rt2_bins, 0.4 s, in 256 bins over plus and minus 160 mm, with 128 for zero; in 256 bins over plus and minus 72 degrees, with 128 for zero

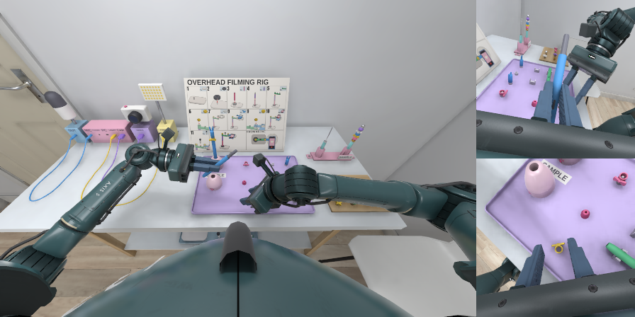R 371 -32 55, 35 46 -82, 79 -62 -1, 36. L 424 66 139, 0 -98 -18, -100 0 0, 11. Base. Head 0 46. Camera 110 0 492, 70 0 -72, 0 -100 0

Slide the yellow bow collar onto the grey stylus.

0 134 133 110 128 129 128 173 128 128 128 128 128 128 243 128 128 128 128 128
